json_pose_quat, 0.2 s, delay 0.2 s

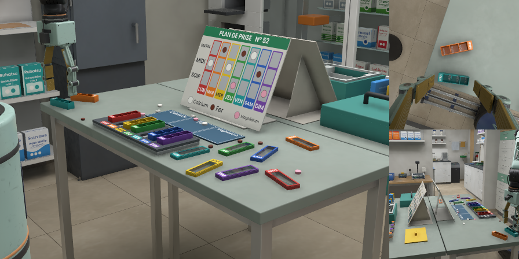R 612 789 70, 0 -1 -100, 20 -98 1, 118. Base. Camera -242 -1112 546, 58 76 -30, 79 -61 -1
{"arm": {"position": [0.612, 0.789, 0.070], "rotation": [0.003, 0.995, 0.099, 0.000], "gripper": 0.118}, "base": [0.000, 0.000, 0.000]}

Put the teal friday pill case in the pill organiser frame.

{"arm": {"position": [0.612, 0.789, 0.066], "rotation": [0.001, 0.995, 0.098, 0.000]}}
